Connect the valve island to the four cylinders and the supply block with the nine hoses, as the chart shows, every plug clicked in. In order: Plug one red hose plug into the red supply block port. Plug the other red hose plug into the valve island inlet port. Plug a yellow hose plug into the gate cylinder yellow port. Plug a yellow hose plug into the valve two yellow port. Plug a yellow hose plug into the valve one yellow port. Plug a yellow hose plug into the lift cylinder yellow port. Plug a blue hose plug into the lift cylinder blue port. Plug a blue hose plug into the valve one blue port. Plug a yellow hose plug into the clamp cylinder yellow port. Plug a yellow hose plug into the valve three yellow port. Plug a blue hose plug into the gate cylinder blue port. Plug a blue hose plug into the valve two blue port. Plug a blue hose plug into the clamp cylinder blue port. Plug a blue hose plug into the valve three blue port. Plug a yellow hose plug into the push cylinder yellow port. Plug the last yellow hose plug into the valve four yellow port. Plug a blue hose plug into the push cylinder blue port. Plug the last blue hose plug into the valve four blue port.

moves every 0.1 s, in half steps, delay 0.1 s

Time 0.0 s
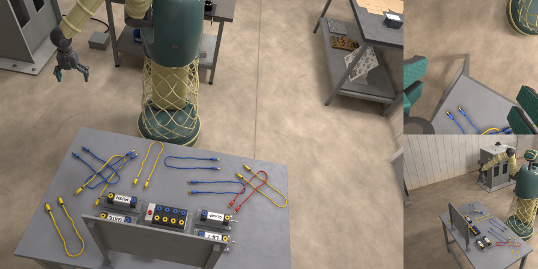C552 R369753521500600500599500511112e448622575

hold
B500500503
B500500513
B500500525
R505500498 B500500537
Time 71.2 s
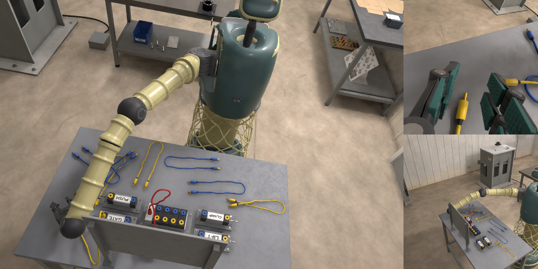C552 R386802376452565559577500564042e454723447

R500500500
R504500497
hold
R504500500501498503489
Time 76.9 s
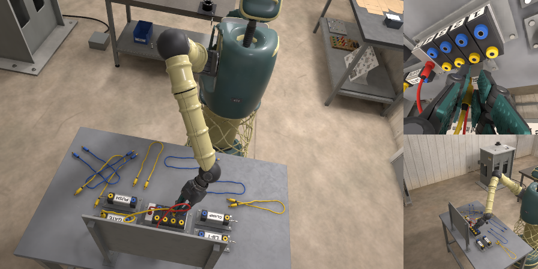C552 R507784371455582466560500420014e492651465

hold
hold
hold
R499502497506500492500
R496504494512500486500
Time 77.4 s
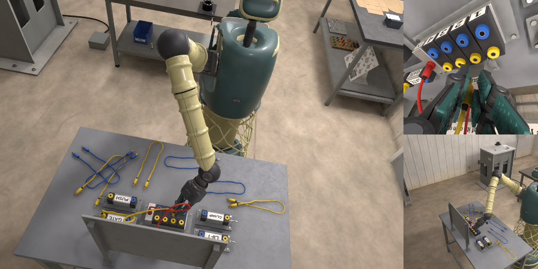C552 R507784371456584468560500420014e490652465

R491508491513500482500
R494506490513498482500
R495506493513498482500
R496508496511500483500
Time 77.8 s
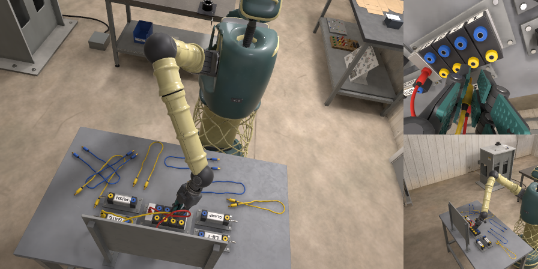C552 R505785369467591476560501420014e481657465

R495518497507500490500e462530495
R498528499502500496500e486524488
R502530501
R502522501500500500500
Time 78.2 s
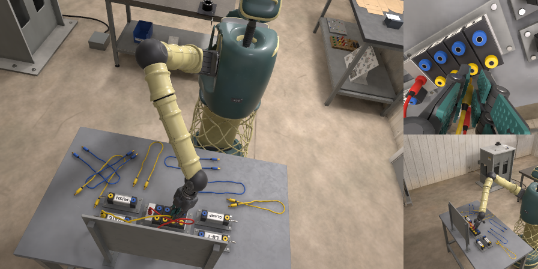C552 R504791368473594480560500420014e473663463

R502516501
R500514500
R500512500
R502508501500500500509
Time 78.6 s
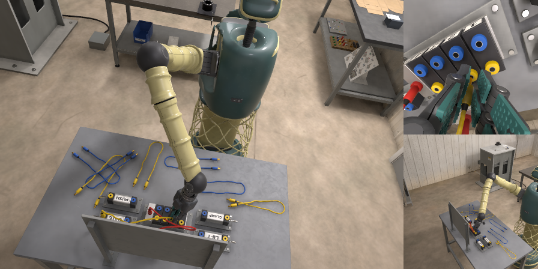C552 R504794368473594480560500420014e474664462

R504504502
R506502501
R509502505
R511502505
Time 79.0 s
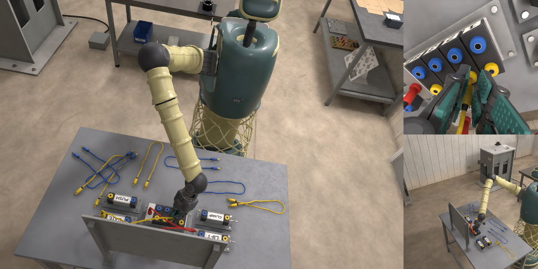C552 R505795369472594480560501420015e475664461

R510502507
R508502506501500498490
hold
hold
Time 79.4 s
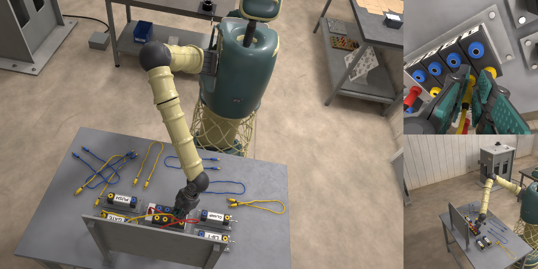C552 R507795370472594480560500420014e476664461

hold
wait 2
R500502500
R500506500
R500516500
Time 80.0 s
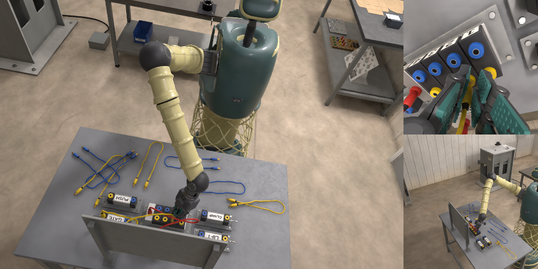C552 R506795370473594480560500420014e476664461

R500522500e498514490
R500526500e496516489
R500526500e497514492
Re495514493
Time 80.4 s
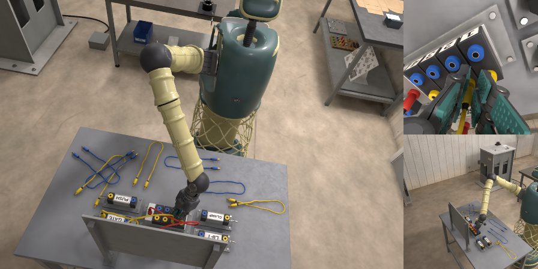C552 R507797370472594479560500420014e477665460

R500512500
R500504500
R500500500
R500496500
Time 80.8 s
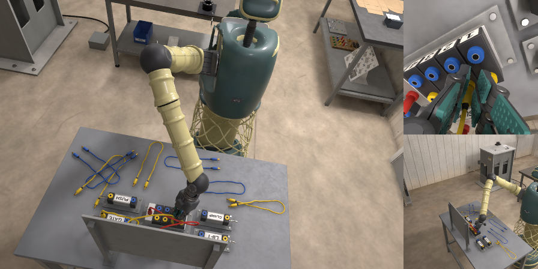C552 R507798370472594480560500420014e476665460

R500494500
hold
hold
R500496500499500502511
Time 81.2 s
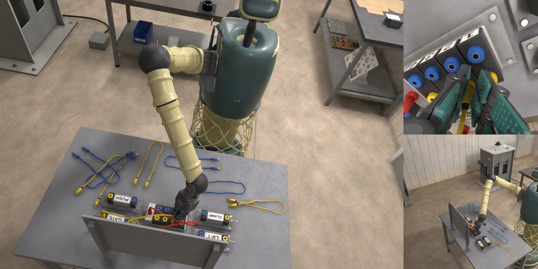C552 R506798370473594480560500420014e475665460

hold
hold
hold
R505484503
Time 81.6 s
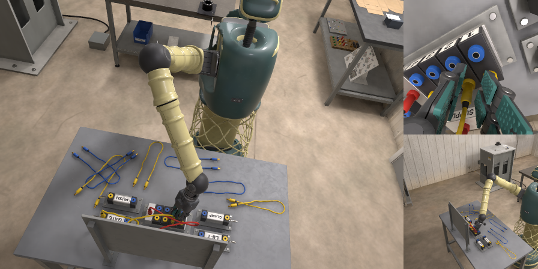C552 R506797370473594480560500420025e476665460

R512452508e494476521
R512432520503510495500e479472532
R501436534510528485500e461482537
R486458542514544476500e442500536
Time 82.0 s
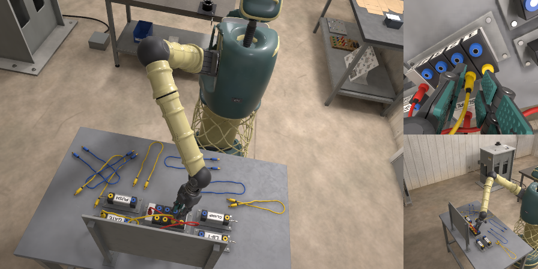C552 R508786373475595483555500417025e474661464

R471486544516554468500
R462502544514558462500
R460510545511560461500e405532546
R458512544505560462500e400534557
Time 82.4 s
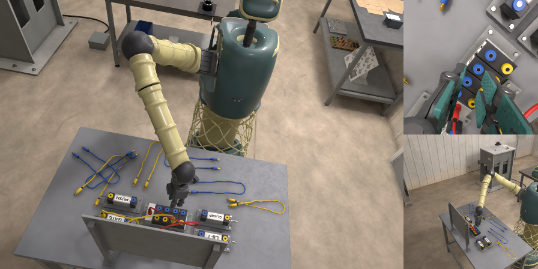C552 R501784384499600500512500401025e454664475

R454514542501560462500e396536569
R449516544496560460500e393536583
R447516543490560462500e396536595
R448514541487560464500e406536603
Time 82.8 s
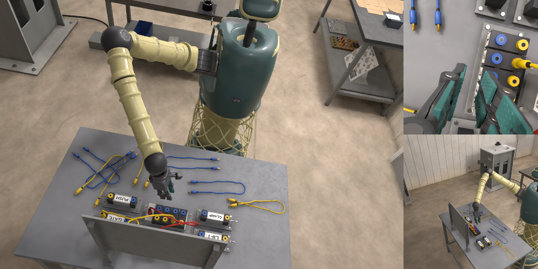C552 R490787393526596490467499406025e431671493

R448514541484560465500e416534608
R448516541480560468500e430524608
R448518541477558470500e456502596
R451518540474556476500e494464571
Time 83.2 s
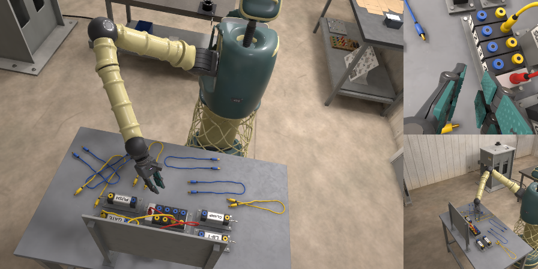C552 R478791402538584461429500430025e417676516

R453518539472556479500e524438541
R458518539471554483500e540434514
R456518538469554486500e537450498
R450518537467556490500e510488498
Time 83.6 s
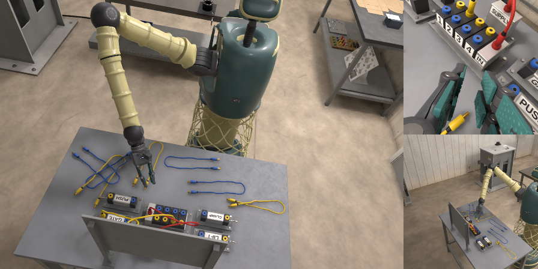C552 R470795409529569434408501460025e420667521

R452522538467556495500e477530506
R453524539468556497518e462556499
R460524536469552500500e463566484
R470520528471544503500
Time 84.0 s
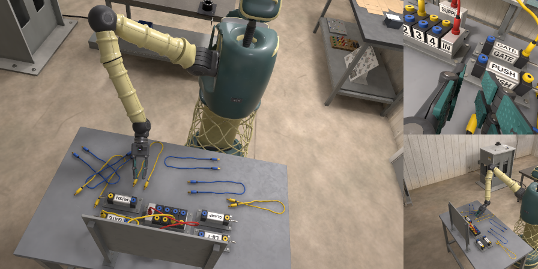C552 R458799419496546411400501505042e415675522

R478516520479534505500
R484510514487524504500
R492506507492514503500
hold
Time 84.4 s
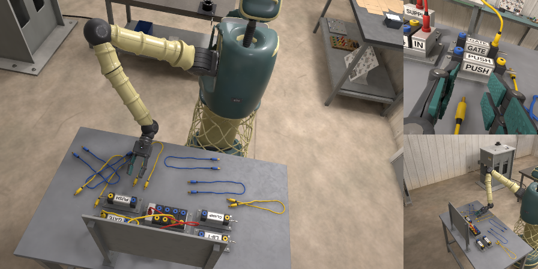C552 R454802422478536409403500524043e410686519

hold
hold
hold
R504518502497498501486
R504538504e484544487
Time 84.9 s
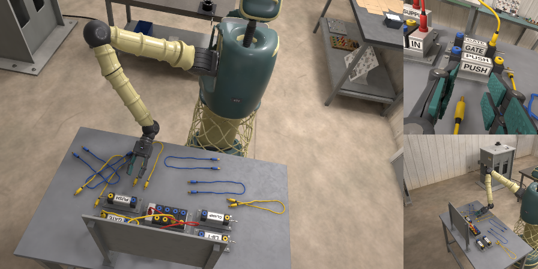C552 R454802422477535409403500524043e409688519

R501542503e488544483
R500536500e491536487
R502526501e494528490
R501518503e497520492
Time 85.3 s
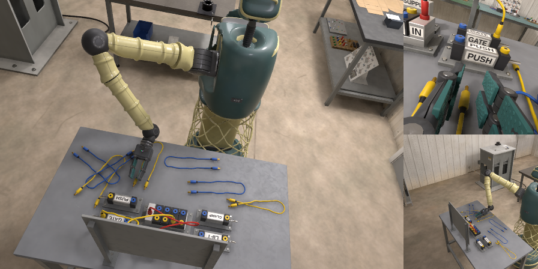C552 R454811423478534409403500524029e407696516

R499512502
R500508500500500500500
hold
hold
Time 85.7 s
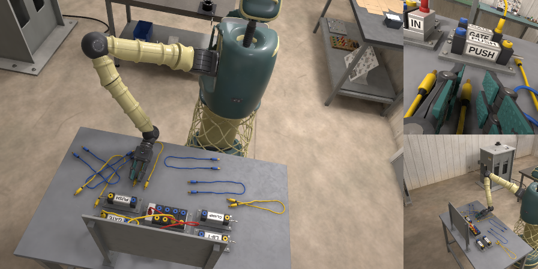C552 R454814423478534409403500524029e407698515

hold
R503500499500500500478
hold
hold
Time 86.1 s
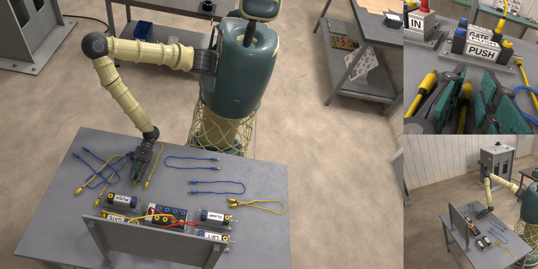C552 R454814423477533409403500524014e407698515

hold
R502500501
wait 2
R503468499503498499500
R507440495505494498500e519428525
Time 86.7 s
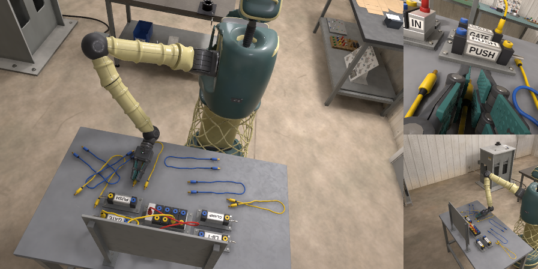C552 R454812423478534409403500523014e407696516

R522436480514476498500e538394522
R537452463526458497500
R543468455534448499500
R545478455537444503500
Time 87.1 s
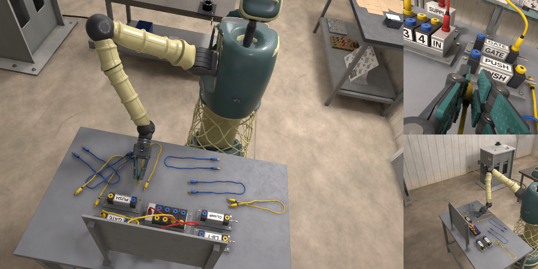C552 R461801416503549413400500497014e416674520

R548482455538442505500
R550484454538440510500
R553484453538440514500
R553482453536442518500
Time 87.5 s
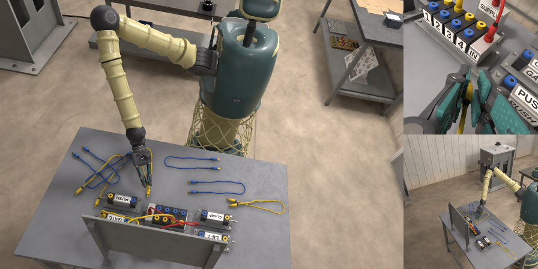C552 R472798406531572438411499455014e421668517

R555480454531442522500e516512441
R557478455529440523500e524512429
R556476456525440526500e545500415
R560476456521442529500e565488407
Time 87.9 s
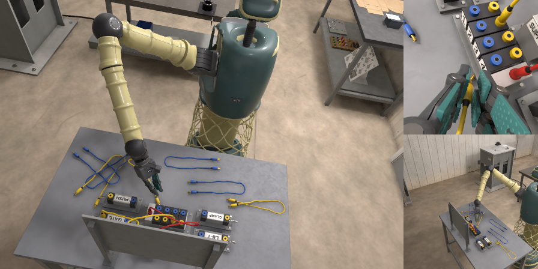C552 R482794397537587468435500424014e425669506

R562476457518442531500e582480405
R560478461514442534500e594474406
R558478464511442537500e601470414
R558478464506442537500e606470423
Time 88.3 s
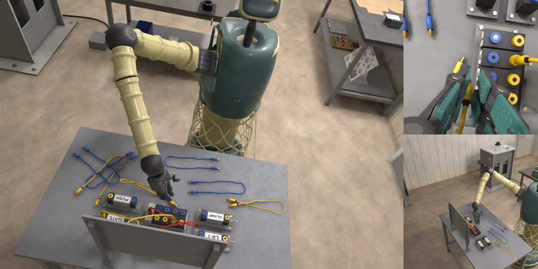C552 R496788387519598496480500402014e447664482

R556480464503444538500e607470435
R554482464498444539500e608470445
R552482464493442537500e604470458
R548482463489442535500e599470467
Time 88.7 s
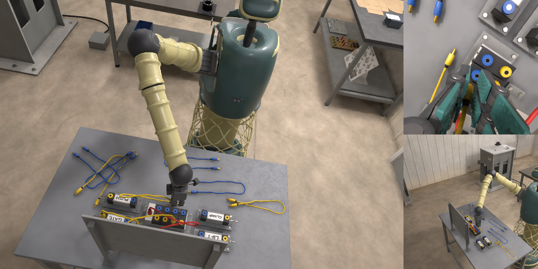C552 R508784379492600498524500403014e470658470

R539484462488450532500e588474477
R532488463486456527500e572480485
R521494468488466519500e551486492
R513496475489476512500e534490495
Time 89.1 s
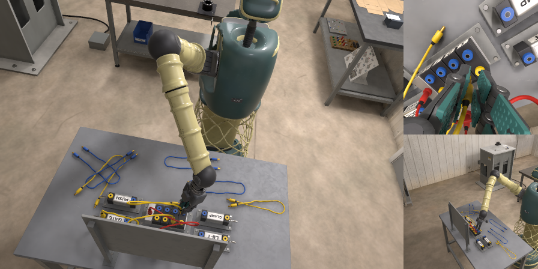C552 R515782371475596485555501416014e486653466

R506496483492486507500
hold
hold
hold
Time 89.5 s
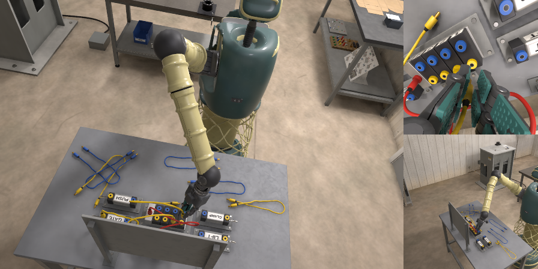C552 R515781369473594480560500420014e488653465

hold
R500500500
hold
hold
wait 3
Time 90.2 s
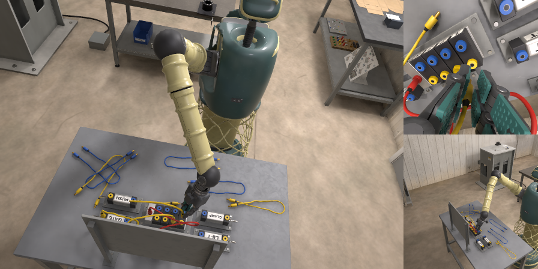C552 R515781369473594480560500420014e488653465

hold
hold
hold
R499514497501500503500
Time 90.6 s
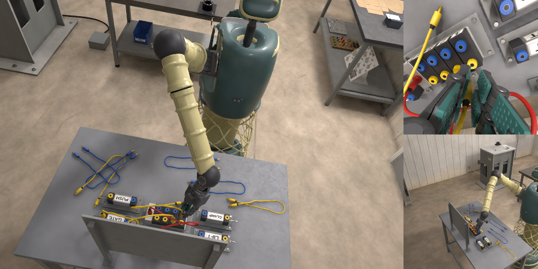C552 R515781369473594480560500420014e488653465

R499530497500500504500
R499538497
R500536500e506516483
R501530503e501516485
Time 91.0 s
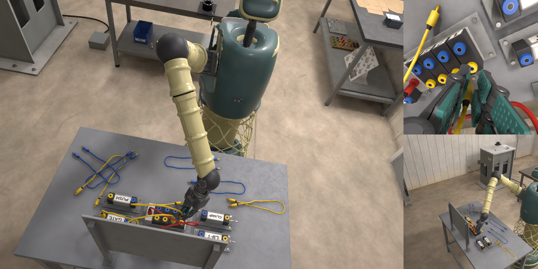C552 R515787368471594480560501420014e491655462

R500524500
R500518500
R502514501
R502512501
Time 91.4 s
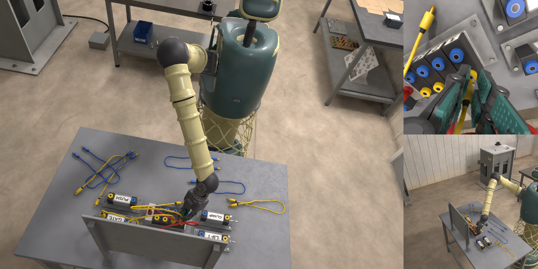C552 R515793368471594480560501420014e492658459

R500510500
R500506500
hold
hold
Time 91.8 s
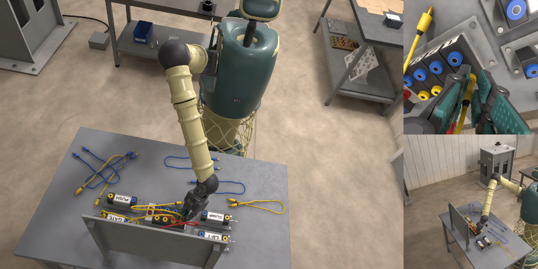C552 R515794368471594479560501420014e493658459

hold
R500514500
R500524500
R500528500
R497528501
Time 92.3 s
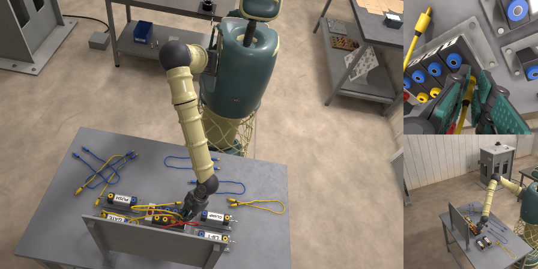C552 R515796368471593479560501420014e495658458

R498526499
hold
R498512499e482514495
R497506501
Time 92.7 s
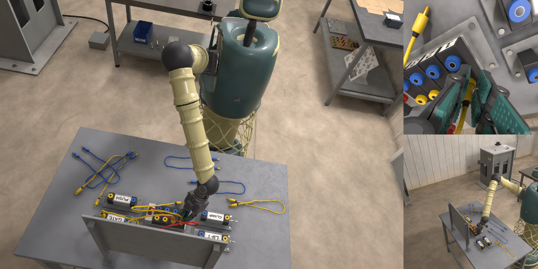C552 R515797368470593478560501420014e495659457

R497502501
R500500500
R500500500
hold
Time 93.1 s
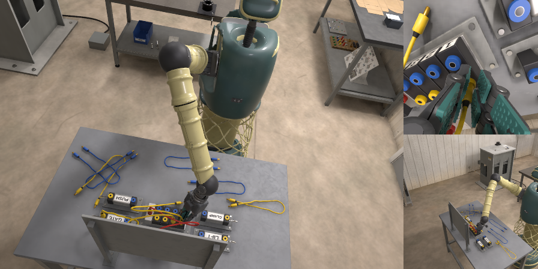C552 R515797368471593479560501420014e493659458

hold
hold
hold
R499500502502500501511
hold
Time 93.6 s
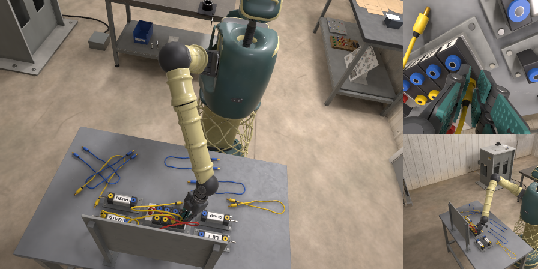C552 R515797368471594479560501420014e493659458

hold
hold
R503498499
R507476504
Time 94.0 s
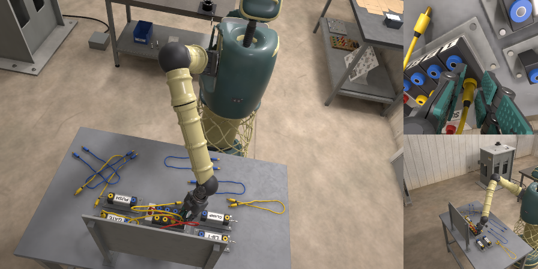C552 R515797369471594480560501420025e493660458

R515448510
R514438525501498485500e444472544
R508448542504496466500e383490555
R491482549505494451500e357512558
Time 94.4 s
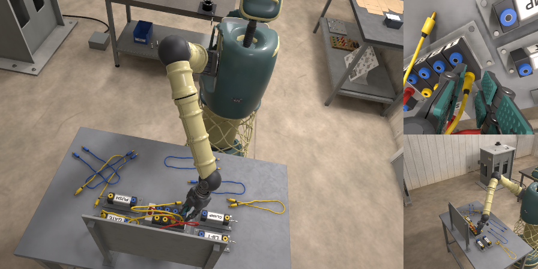C552 R518787372478596480560497420025e482654466

R480518548506492443500e350536552
R479530546507490441500e345562550
R479526541506488445500e347580550
R476522539503484445500e353596551
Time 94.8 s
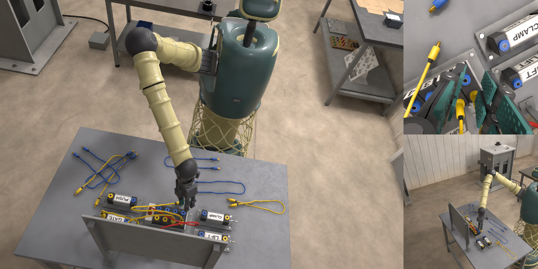C552 R514790383519597485560476424025e451665477

R471524539503482445500e359612552
R471526539504480444517e371624551
R473526536504480448500e389632547
R476524530501480453500
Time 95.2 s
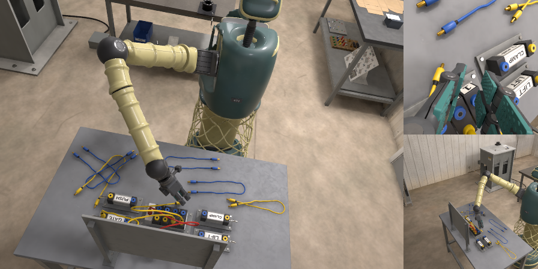C552 R509795391557582492556455431030e424690488

R479520523500482464500
R485514517500486473500
R493508510501492485500
R499506506501496494500
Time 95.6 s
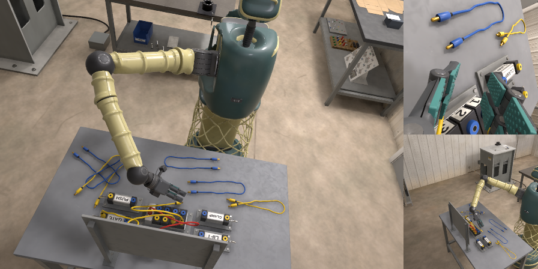C552 R505799396575566501552442437042e415706492

hold
hold
R503500499
hold
hold
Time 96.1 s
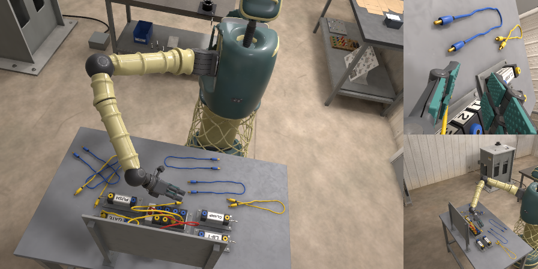C552 R505799396576565502552441438042e415707492

hold
R501514507498500499494
R499528515
R498530517
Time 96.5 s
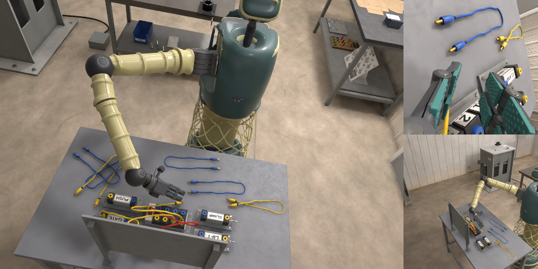C552 R505802398576565501552441438036e414708492

R500522513
R501512507
R499504502500502500500
hold
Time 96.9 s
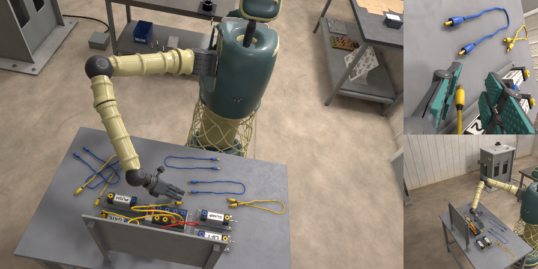C552 R504805399576565501551441438036e413710493

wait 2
R502498501
hold
R504498500
hold
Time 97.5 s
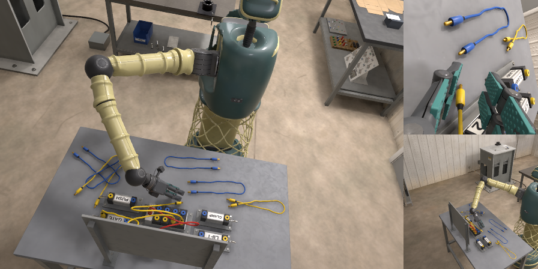C552 R504805399576565501551441438036e413710493

hold
hold
R509498491514508521495
R513496482528516541500e570402441
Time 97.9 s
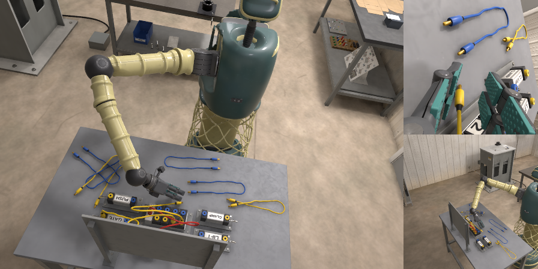C552 R504806399575566501551443436036e416705490

R520494479528518546500e584398435
R517498484523516539500e581416442
R509510491512508524500e554454460
R499524497504502509500
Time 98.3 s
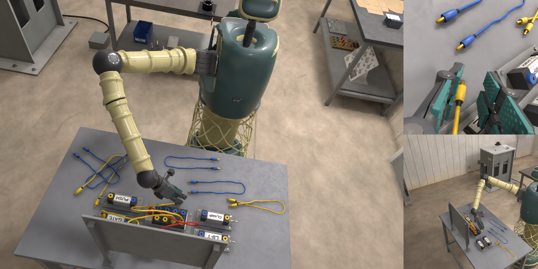C552 R508805395554584507555472422031e431689479

R496530500
R500520500
hold
R506500501
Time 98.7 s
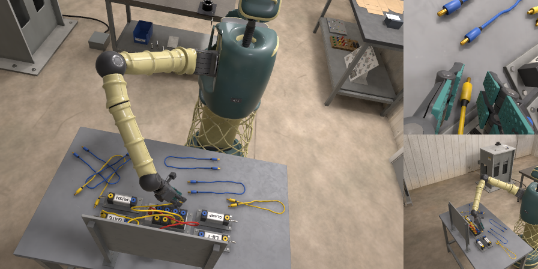C552 R507810395552585508556473421031e432691477

hold
hold
R499500502
R501498503
